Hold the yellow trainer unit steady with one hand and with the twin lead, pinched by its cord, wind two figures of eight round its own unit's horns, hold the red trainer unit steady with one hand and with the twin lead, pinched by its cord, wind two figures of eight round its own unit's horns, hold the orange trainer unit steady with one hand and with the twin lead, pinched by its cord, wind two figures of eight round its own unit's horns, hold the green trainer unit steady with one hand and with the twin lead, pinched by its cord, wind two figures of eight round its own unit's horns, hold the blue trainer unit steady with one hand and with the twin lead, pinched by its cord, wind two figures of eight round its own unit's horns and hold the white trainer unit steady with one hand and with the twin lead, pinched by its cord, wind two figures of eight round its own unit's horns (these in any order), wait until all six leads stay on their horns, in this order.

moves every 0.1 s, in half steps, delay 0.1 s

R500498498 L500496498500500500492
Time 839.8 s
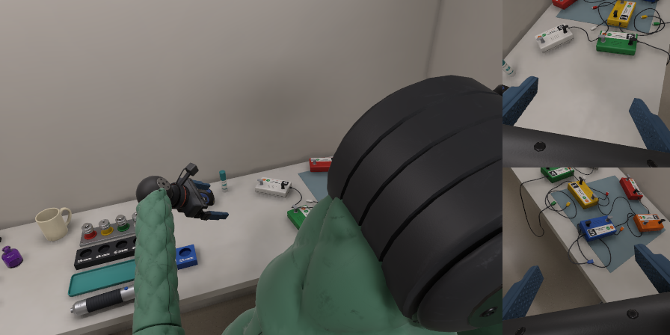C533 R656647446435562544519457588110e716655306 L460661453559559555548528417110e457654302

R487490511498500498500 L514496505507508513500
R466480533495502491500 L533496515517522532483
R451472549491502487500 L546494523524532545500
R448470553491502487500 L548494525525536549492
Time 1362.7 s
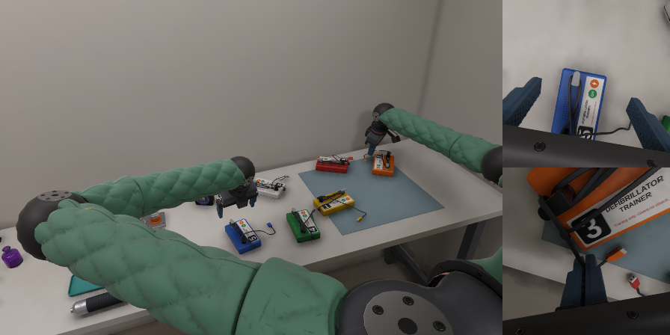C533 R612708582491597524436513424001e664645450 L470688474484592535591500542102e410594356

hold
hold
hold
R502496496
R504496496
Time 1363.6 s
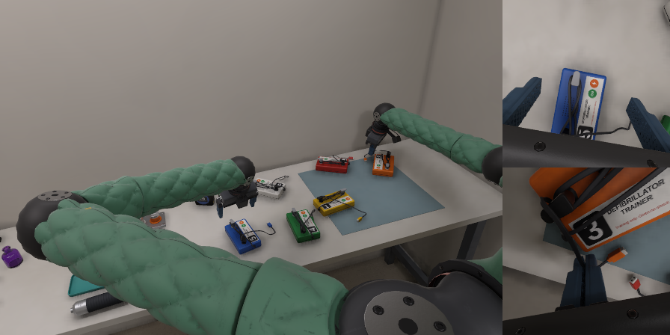C533 R612708582491597524436513424001e665645450 L471688474484592535591500542102e410594356

R497450486502482496500e497480508
R498450478503474494500e505482507
R497464472503468492500e506490503
R491476467503464492500
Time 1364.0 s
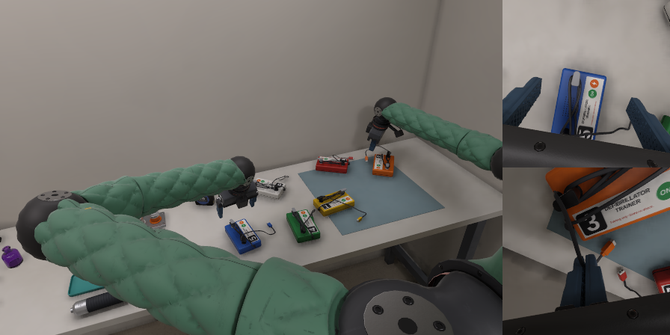C533 R612701579491597524448516416001e670643450 L470688474484592535591500542102e410594356

R493482469503462492500
R493486469503462492500
R495488467503464492500
R495492465503464492500
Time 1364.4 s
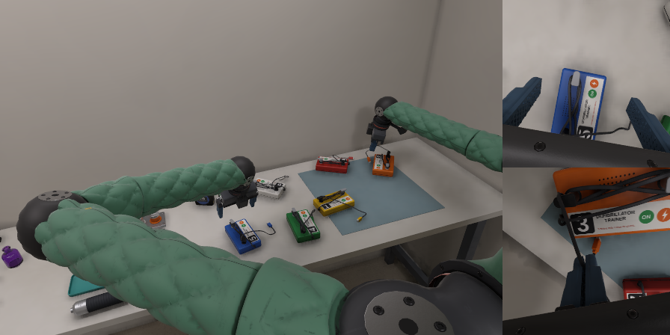C533 R610698573491597524474521406001e677644448 L471688474484592535591500542102e410594356

R499494466503464490500
R502496464503464490500
R502496464503464492500
R506500462503466492500
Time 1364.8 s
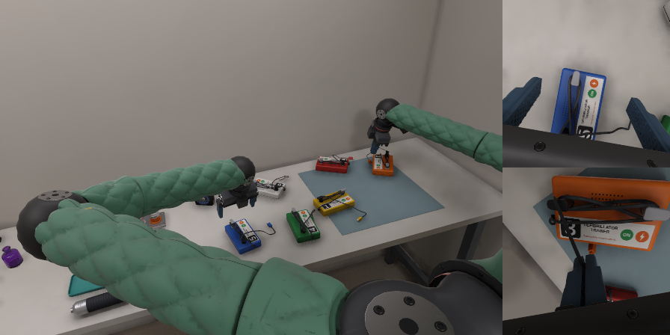C533 R609697565491597524501524403001e684645446 L471688474484592535591500542102e410594356

R506500462503468492500
R508500465503472492500
R507498471503476494500
R504500482500486498500
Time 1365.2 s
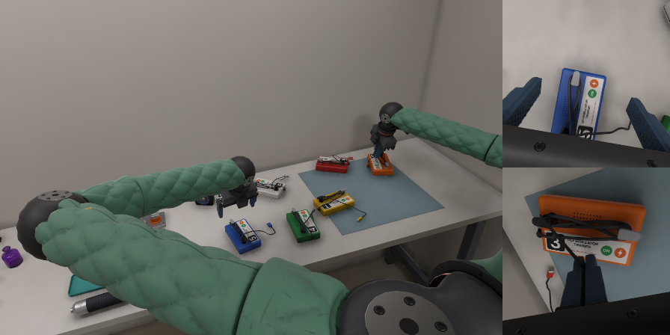C533 R610698558491597524524526406001e691645443 L471688474484592535591500542102e410594356

hold
hold
R500496496
hold
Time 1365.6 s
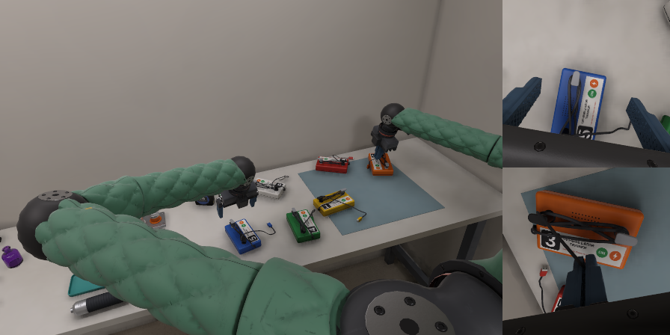C533 R611698557491597524528526408001e693646442 L471688474484592535591500542102e410594356

hold
hold
R498504498500492498500
R496510500502482496500
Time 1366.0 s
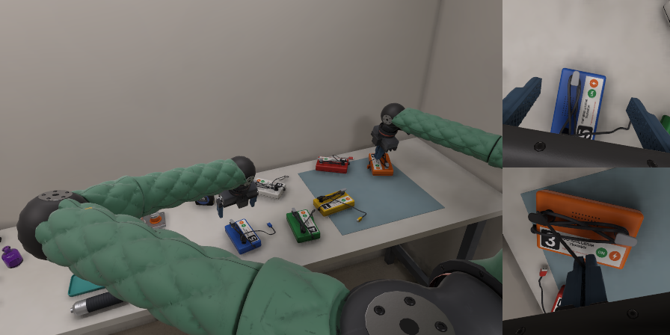C533 R611698557491597524528526408001e693646442 L471688474484592535591500542102e410594356

R494514499503478494500
R494514497503480494500
R494514497503480494500
R496512498502480496500
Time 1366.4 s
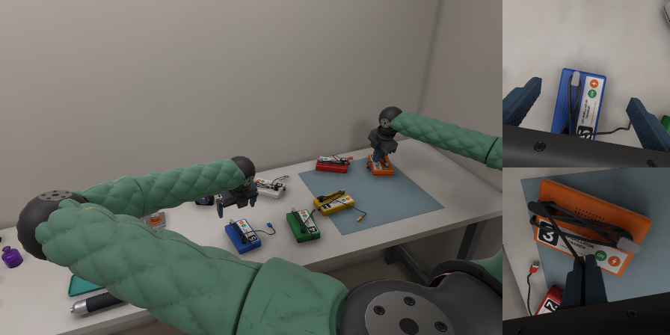C533 R610702557491597524541525413001e692646442 L471688474484592535591500542102e410594356

R498506498502486498500
Re479498510
R502498498
hold
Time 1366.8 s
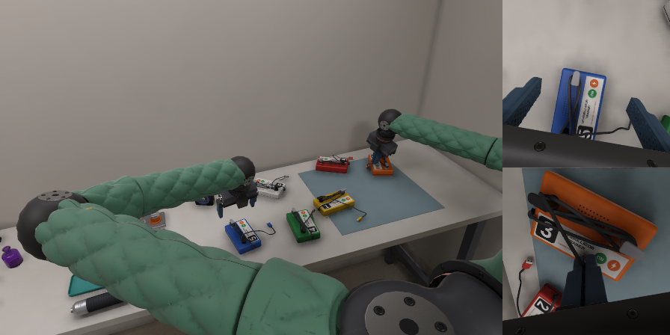C533 R609704557490597524551525418001e692646442 L471688474484592535591500542102e410594356

hold
hold
R500496498500500500514
hold
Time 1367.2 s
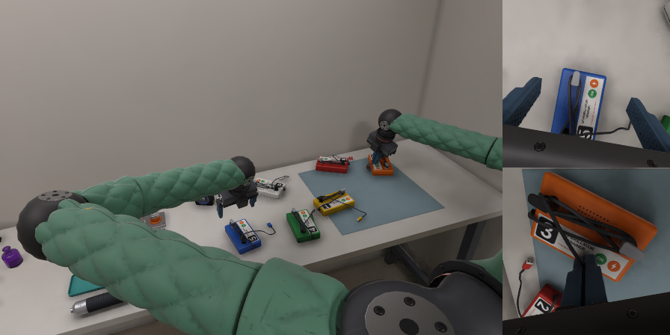C533 R609704557490597524550526417001e692646442 L471688474484592535591500542102e410594356

hold
hold
R502490496
R503474492
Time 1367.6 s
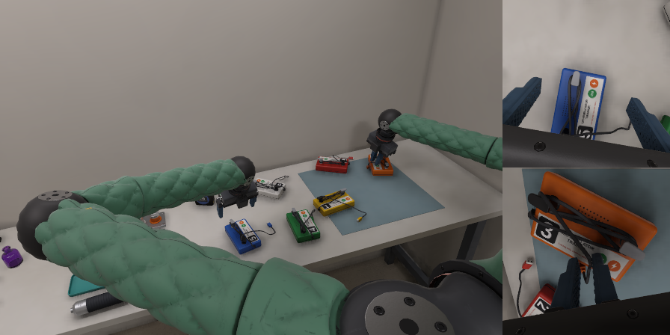C533 R609704557490597524550525417015e692646442 L471688474484592535591500542102e410594356

R503460490500504500500
R501452488502514500500
R499452490502522502503
R497458494502528504500
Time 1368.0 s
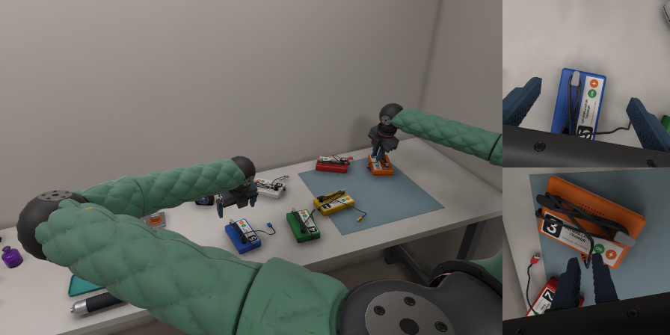C533 R609696555492596525545526415015e694644442 L471688474484592535591500542102e410594356

R494464495502530504505
R492468495504530504500
R494468497504530504500
R494470495504532504500
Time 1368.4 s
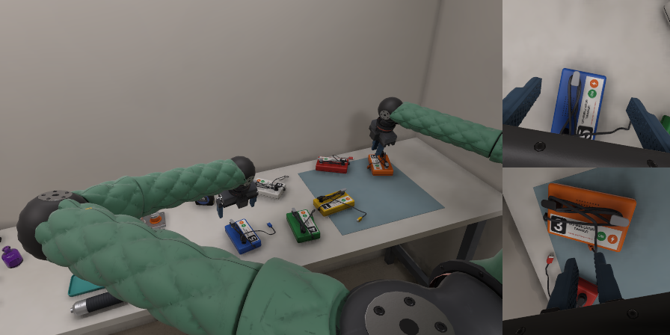C533 R608690555494596528528529408020e695643443 L471688474484592535591500542102e410595356

R496474496504528504500
R498484496
hold
R500496500500500500500
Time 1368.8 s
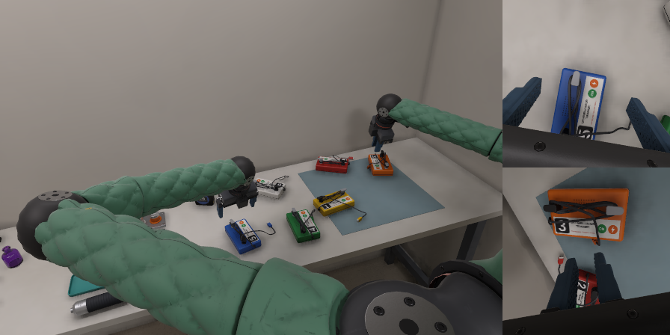C533 R607685555497595531510531405020e694643443 L471688474484592535591500542102e410594356

hold
R502494498500506502500 L500504498
R508488499501516506500 L500520498498500500500
R514484501505526513500 L500536500
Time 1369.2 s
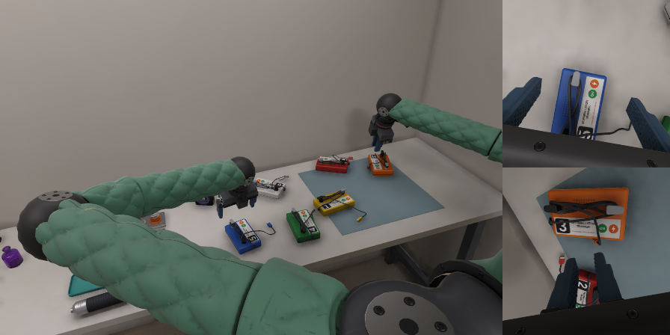C533 R607685555497595531507531405020e694643443 L470689474484592535591500542102e411595356

R518482504507532515500e500506498 L502544500496498498500
R518482504505530515500 L502544500
R516480504505530515500 L500544500498498500500
R514482501505530515500 L500546498
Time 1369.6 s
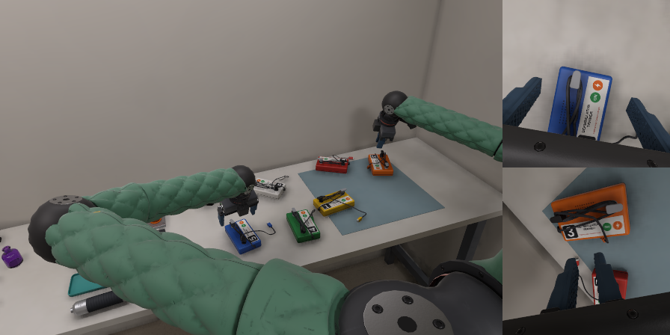C533 R610682556495594535486534407020e697644441 L470697474485593533590500543102e412599358

R514484501505528515500 L502546498
R512484501503524512500 L500540498
R510488501503520510500 L500534496
R506490501501514506500 L500520498
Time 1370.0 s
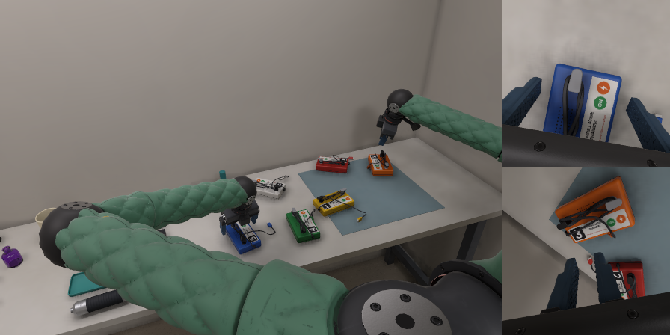C533 R613679557493592539462534414020e699645439 L470708474484593532590501543102e413604360

L502508498
hold
hold
L500496498500500500466
hold
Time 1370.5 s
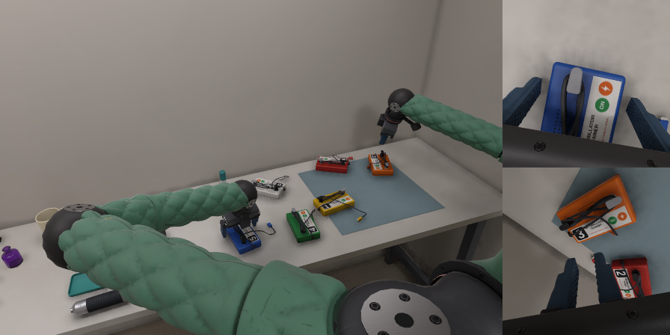C533 R614678557493592540458533416020e700646439 L471710474484593532590500543102e414606361

hold
R502496498
hold
hold
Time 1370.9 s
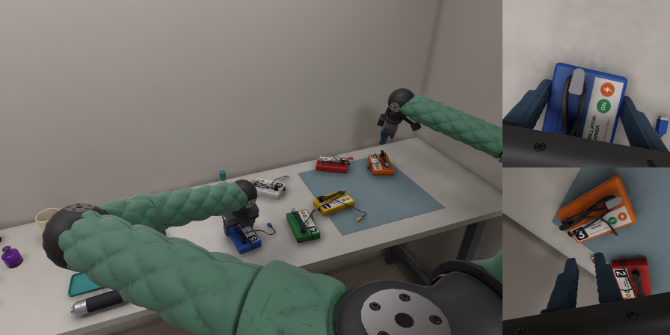C533 R614678557493592540458533416020e700646439 L470710474484593532590501543080e414606361

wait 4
L498498498
hold
hold
hold
R502488500502506504504 L498472498e505488511
R506480505501512506507 L500444498
R511470507499518508500 L502414498
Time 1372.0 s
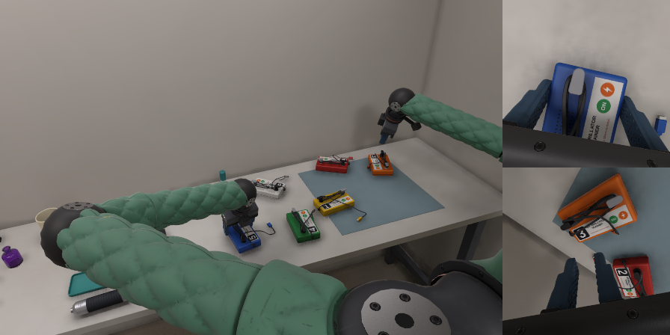C533 R614678557493591540456533416020e700646439 L470709474484593532590501543079e414605361

R515466510499522508511 L508400499
R517462510501524510500 L521392506500502500500
R515462512501526510504 L537394512e511458525
R517462514501526510500e477498510 L552400519498504500500e522460540
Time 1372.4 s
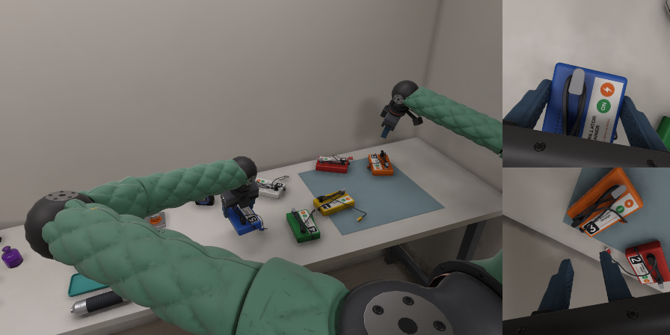C533 R617671560493591541440529425037e700645439 L473687475484593533591500542079e412596358

R515462514501526510503e478490514 L566410523498506500500e529466551
R515464512501526510500 L578424526498506500500e538472560
R515462510501524510503 L587438529500506500500e545478569
R513468509501522508500 L597458534500506500500e552494578
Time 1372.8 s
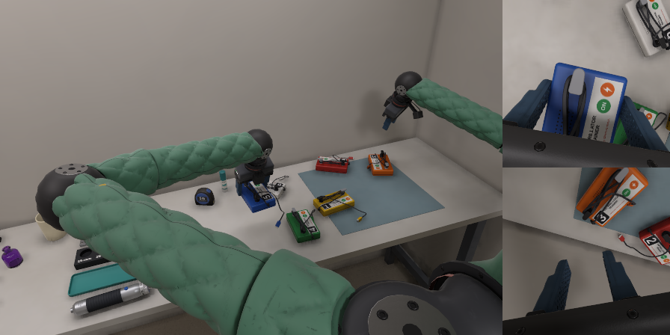C533 R620664563494590543425525438043e699643441 L487670480486594532592501539079e416587365

R511468509501520508503 L603476535500508500500e562500585
R510476505499516508500 L605494535500508498500e568506585
R509474507499516508500 L607494537500508498500
R509468509501518508500 L605492537500508500500
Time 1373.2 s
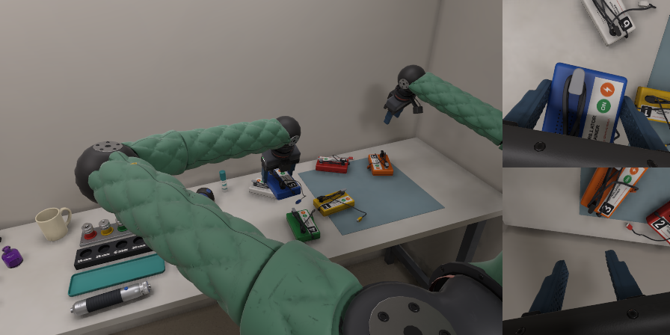C533 R622659565495590543417520448046e698642441 L506667487487594533594501534079e427585380

R508472505501516506505 L603494533500508500500
R508472505501516506500 L605494533500508498500e579514576
R507470507501518506503 L605494535500508498500e579508570
R509472507501518508500 L601492534502508500500e583510569
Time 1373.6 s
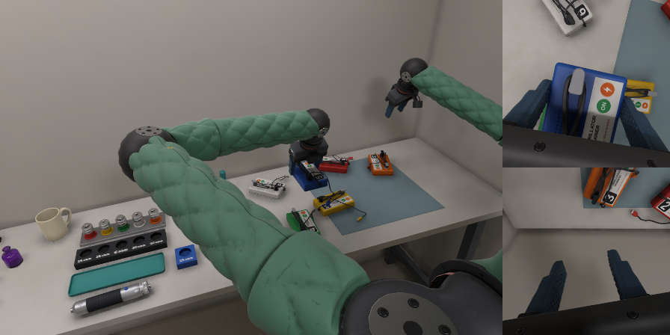C533 R625653567496589545410515460054e698641442 L531666496490594533596500529079e441586395

R508474505501516508503 L605496535500508500500e591518570
R509472507501516508500 L605492535500508500500e594516566
R507474507501516506500 L605496535500508500500e594516560
R507472507501516506500 L603496535502508498500e595520556
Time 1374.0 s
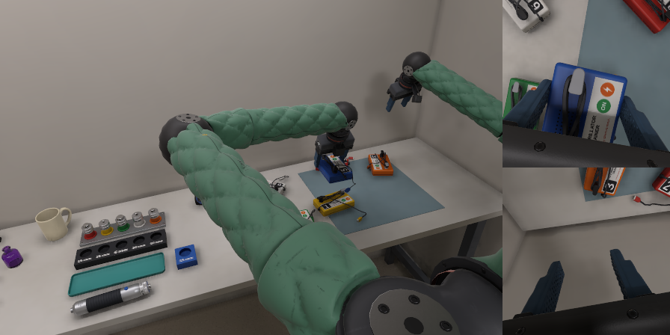C533 R627649569496589546405511470057e697639443 L551666503491594533597501524079e458586407

R508474505501516506503 L603496535502508498500e597522552
R506474503501512506500 L603500535502508500500e603526551
R502486500500508504500 L601510532500508500500e606534547
R500488500 L599516532500508500500e606536541
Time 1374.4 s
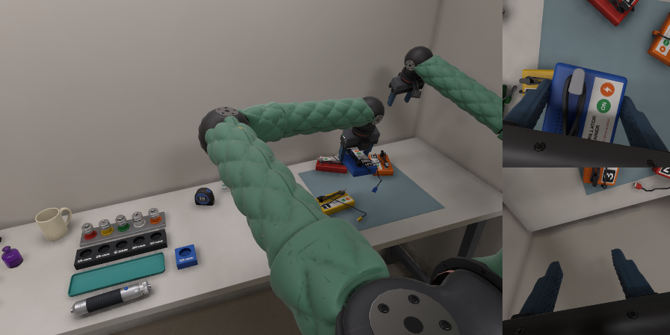C533 R629645571496588546402506481060e696638444 L576667511493594534598501517079e477588417

L601524532502508498500e611536539
L597526532502508498500
R498492498 L591520531502508500500
L584520527500506500500
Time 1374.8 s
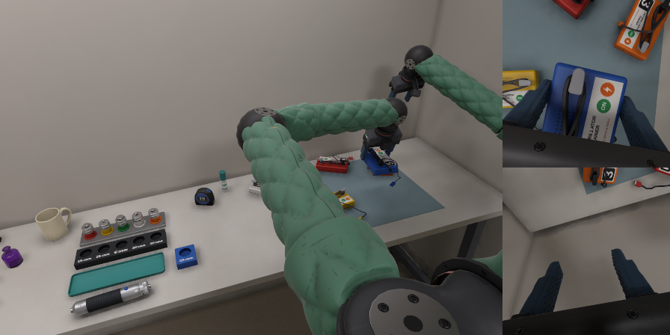C533 R629644571497589546402506482060e695638444 L597673519496594535599500512079e497593424

L570518521502506500500
L558514518
L547508515502504500500e574528508
L525502509e554518505
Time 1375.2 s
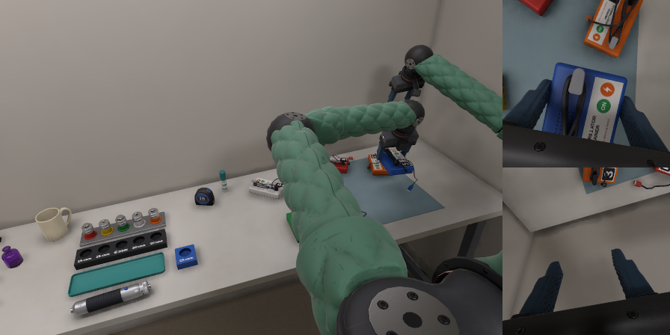C533 R629644571497589546402506482060e695638444 L611677523497593535600501508079e514598427

hold
hold
hold
L498496496
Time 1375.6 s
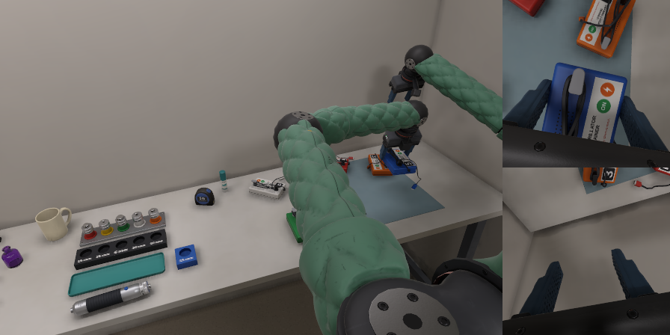C533 R629644571497589546402506482060e695638445 L614678525497593536600500507079e518598427

hold
R498496496
R496496496 L498496496
hold
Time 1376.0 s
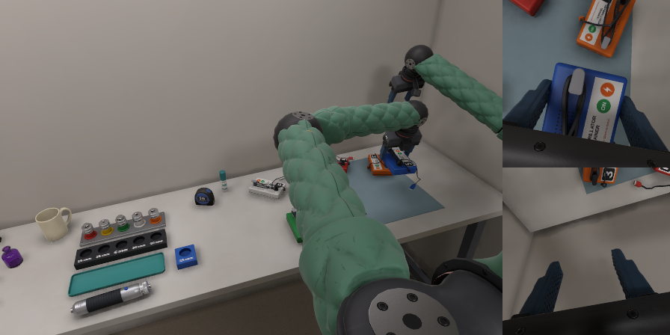C533 R629644571497589546402506482060e695638444 L614678525497593536600501507079e518599427

hold
hold
hold
L494524501
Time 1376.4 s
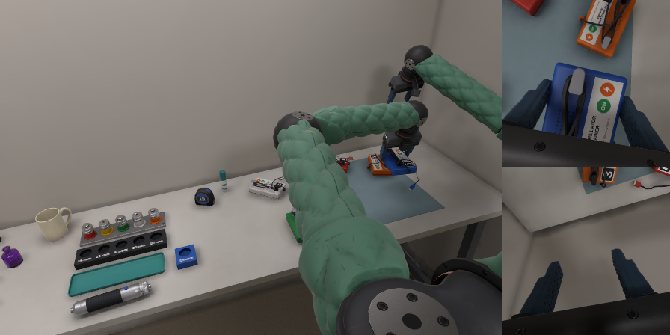C533 R629644571497589546402506482060e695638445 L614678525497593536600501507079e518599427

L489552505
R498496498 L487566505
L490560501
L491562493e524550496
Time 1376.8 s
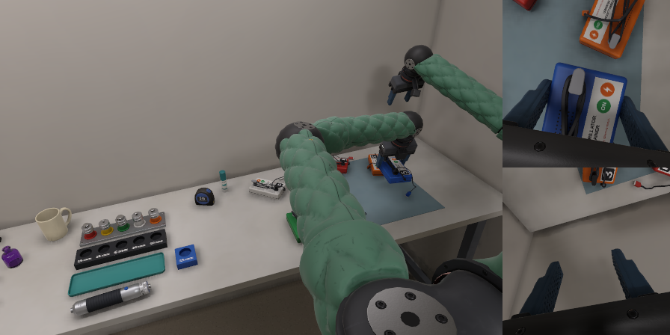C533 R629644571497589546402506482060e695638445 L613688526497593536600501507079e519605427

L494558483e522546496
L494546461e503536494
L494532443e486528495
L491522433e477522494
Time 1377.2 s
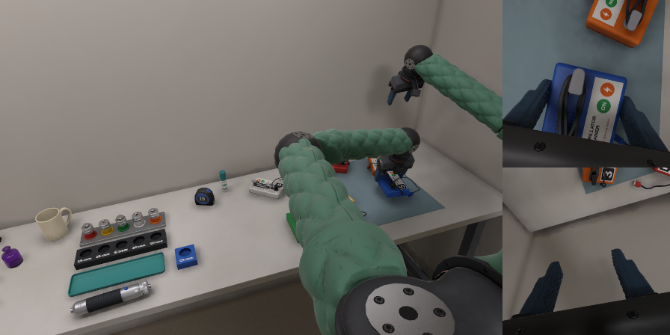C533 R629644571497589546402506482060e695638444 L612700523497593536600501507079e518611426

L491520433498500500500e479520494
L492520439e484522494
L493524449e492526495
L497520468e502524496
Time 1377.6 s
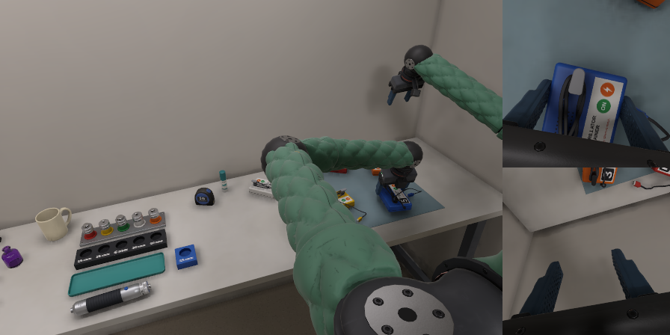C533 R629644571497589546402506482060e695638444 L609707509497593536600500507079e510612425

L498516482e512520499
L499508490
L499500494
hold
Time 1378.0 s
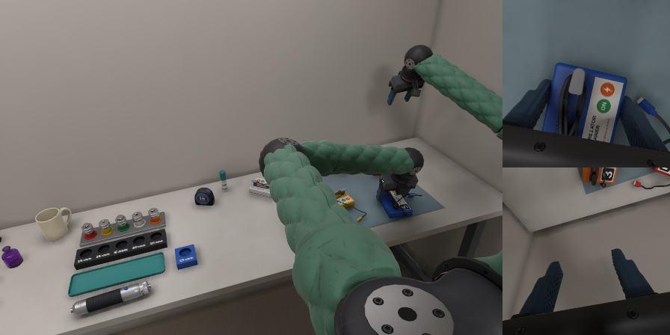C533 R629644571497589546402506482060e695638444 L609710506497593536600501507080e508614425

hold
hold
hold
hold
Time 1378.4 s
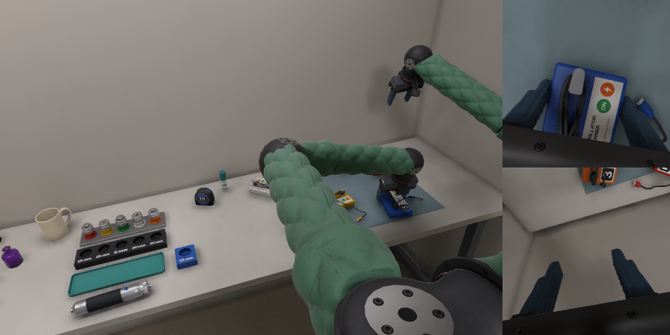C533 R629644571497589546402506482060e695638444 L609710506497593536600501507079e508613425

hold
hold
hold
hold
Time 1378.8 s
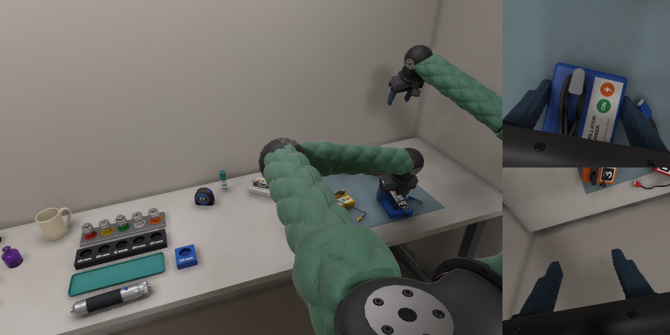C533 R629644571497589546402506482060e695638444 L609710505497593536600501507079e508613425

hold
hold
hold
hold
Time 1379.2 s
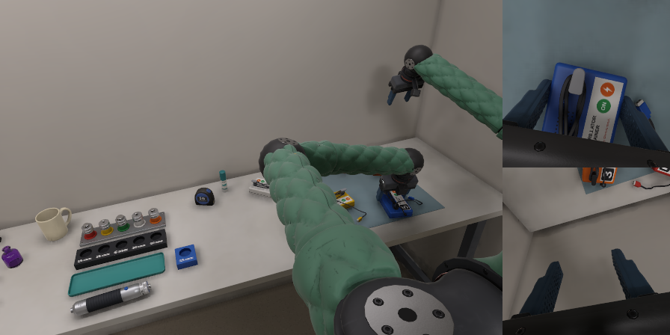C533 R629644571497589546402506482060e695638444 L609710505497593536600501507079e508613425

hold
hold
hold
hold
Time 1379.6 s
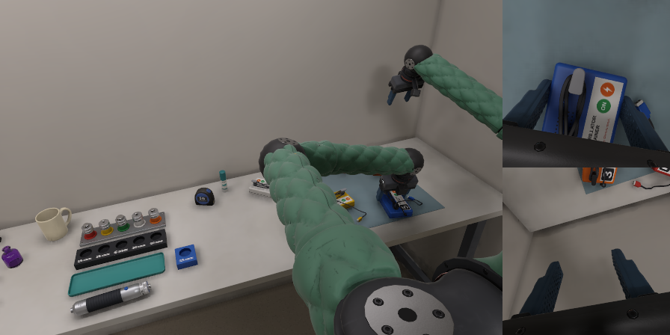C533 R629644571497589546402506482060e695638444 L609710505497593536600501507079e508613425

hold
hold
hold
hold
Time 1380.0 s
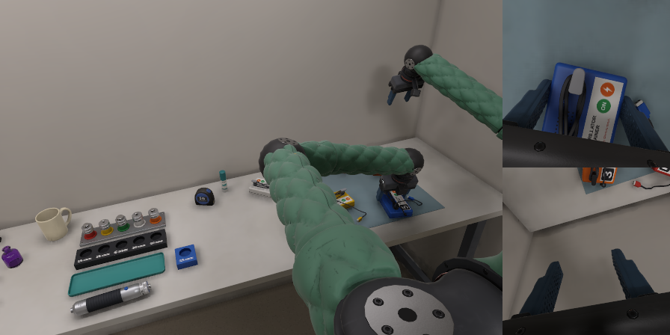C533 R629644571497589546402506482060e695638444 L609710505497593536600501507079e508613425

hold
hold
hold
hold
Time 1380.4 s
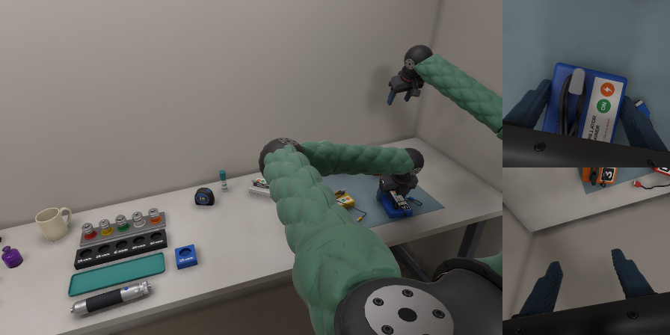C533 R629644571497589546402506482060e695638444 L609710505497593536600501507079e508613425

hold
hold
hold
hold
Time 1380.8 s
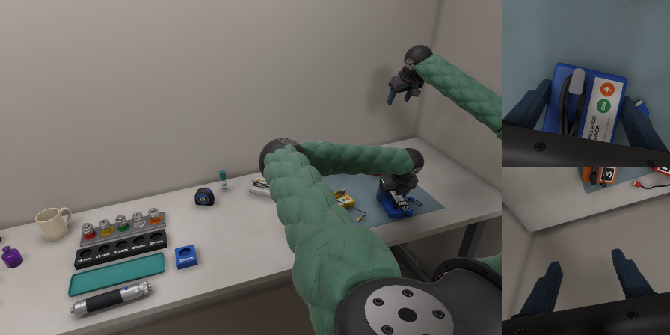C533 R629644571497589546402506482060e695638444 L609710505497593536600501507079e508613425

L498496496500500500500
hold
hold
hold
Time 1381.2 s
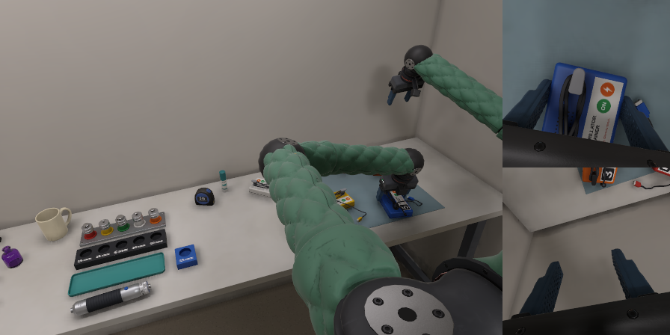C533 R629644571497589546402506482060e695638444 L609710505497593536600501507079e508613425

L498494496
hold
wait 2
L498496498500500500523
hold
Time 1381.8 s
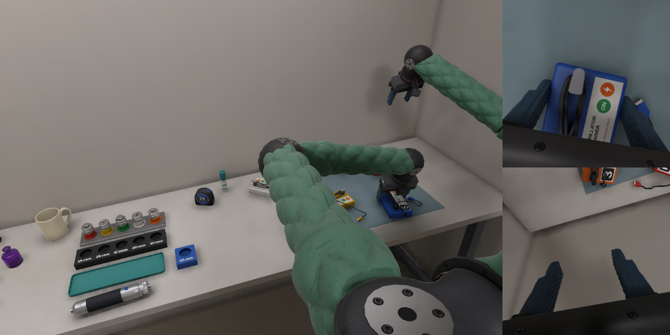C533 R629644571497589546402506482060e695638444 L609710505497593536600501507079e508613425

hold
hold
hold
L500480498
L500454498
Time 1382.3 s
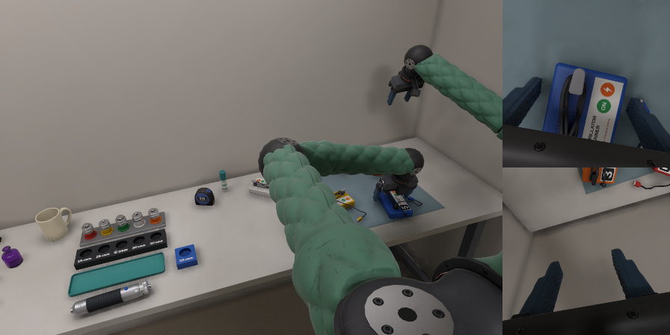C533 R629644571497589546402506482060e695638444 L609710505497593536600501507102e508613425

L501426492
L506408479502500498500
L512400463506500499500e495450506
L517400451508500501500
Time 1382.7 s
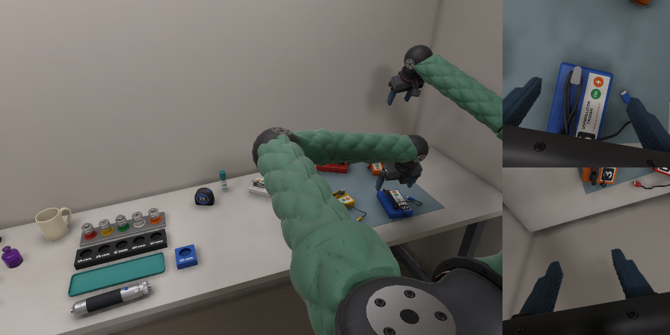C533 R629644571497589546402506482060e695638444 L610694503498593537600500507102e505606425

L512432461
L506468481502500500500
hold
hold
